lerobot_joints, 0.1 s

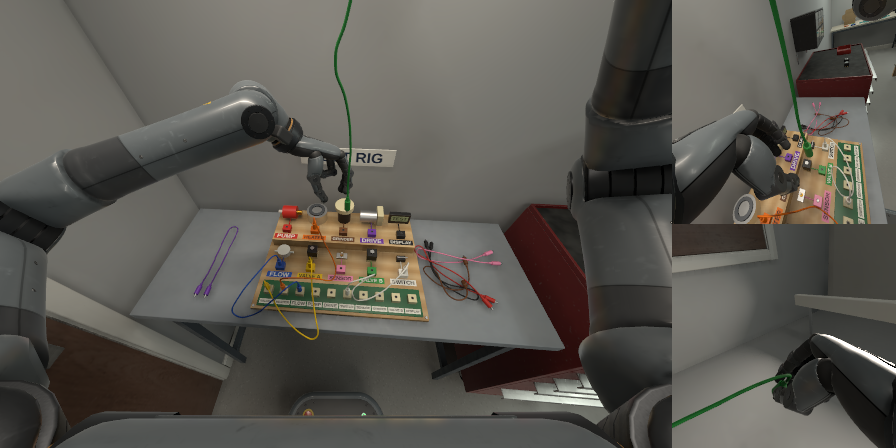R joints 78 46 -9 112 69 -57 1, 526 -25 772, 73 54 -43, 1 62 79, 3, tips 16 35 123, 24 56 124, 6 53 124, -14 43 56. L joints 69 61 -52 115 101 -60 18, 511 5 318, -28 -20 -94, -58 81 0, 36, tips 17 -21 124, 26 -73 125, 6 -73 124, -13 -40 67. Torso joints 751. Base. Head 0 49. Camera 128 0 643, 66 0 -75, 0 -100 0
{"right_j1.pos": 78.1, "right_j2.pos": 46.1, "right_j3.pos": -9.4, "right_j4.pos": 111.8, "right_j5.pos": 68.5, "right_j6.pos": -57.5, "right_j7.pos": 0.7, "right_grip.pos": 3, "right_thumb_x.pos": 16.4, "right_thumb_y.pos": 35.1, "right_thumb_z.pos": 123.0, "right_index_x.pos": 24.3, "right_index_y.pos": 56.2, "right_index_z.pos": 124.3, "right_middle_x.pos": 5.6, "right_middle_y.pos": 53.2, "right_middle_z.pos": 124.0, "right_ring_x.pos": -13.6, "right_ring_y.pos": 42.8, "right_ring_z.pos": 56.0, "left_j1.pos": 68.7, "left_j2.pos": 61.2, "left_j3.pos": -52.4, "left_j4.pos": 115.4, "left_j5.pos": 101.0, "left_j6.pos": -60.1, "left_j7.pos": 18.1, "left_grip.pos": 38, "left_thumb_x.pos": 16.5, "left_thumb_y.pos": -20.5, "left_thumb_z.pos": 123.5, "left_index_x.pos": 25.9, "left_index_y.pos": -73.2, "left_index_z.pos": 124.5, "left_middle_x.pos": 5.6, "left_middle_y.pos": -73.2, "left_middle_z.pos": 124.3, "left_ring_x.pos": -13.1, "left_ring_y.pos": -40.4, "left_ring_z.pos": 66.5, "t1.pos": 751.0, "forward.pos": 0.0, "left.pos": 0.0, "turn_left.pos": 0.0, "pan.pos": 0.0, "tilt.pos": 48.6}

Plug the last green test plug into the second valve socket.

{"right_j1.pos": 78.1, "right_j2.pos": 46.0, "right_j3.pos": -9.5, "right_j4.pos": 111.7, "right_j5.pos": 68.4, "right_j6.pos": -57.5, "right_j7.pos": 0.7, "right_grip.pos": 0, "right_thumb_x.pos": 18.6, "right_thumb_y.pos": 49.0, "right_thumb_z.pos": 118.1, "right_index_x.pos": 23.4, "right_index_y.pos": 44.5, "right_index_z.pos": 119.4, "right_middle_x.pos": 5.6, "right_middle_y.pos": 51.8, "right_middle_z.pos": 123.3, "right_ring_x.pos": -13.5, "right_ring_y.pos": 42.9, "right_ring_z.pos": 55.9, "left_j1.pos": 68.5, "left_j2.pos": 61.1, "left_j3.pos": -52.6, "left_j4.pos": 116.3, "left_j5.pos": 100.4, "left_j6.pos": -59.6, "left_j7.pos": 19.1, "left_grip.pos": 38, "left_thumb_x.pos": 16.6, "left_thumb_y.pos": -20.3, "left_thumb_z.pos": 123.5, "left_index_x.pos": 25.5, "left_index_y.pos": -73.1, "left_index_z.pos": 124.5, "left_middle_x.pos": 5.6, "left_middle_y.pos": -73.3, "left_middle_z.pos": 124.3, "left_ring_x.pos": -13.3, "left_ring_y.pos": -40.9, "left_ring_z.pos": 66.4, "t1.pos": 751.1, "forward.pos": 0.0, "left.pos": 0.0, "turn_left.pos": 0.0, "pan.pos": 0.0, "tilt.pos": 48.6}
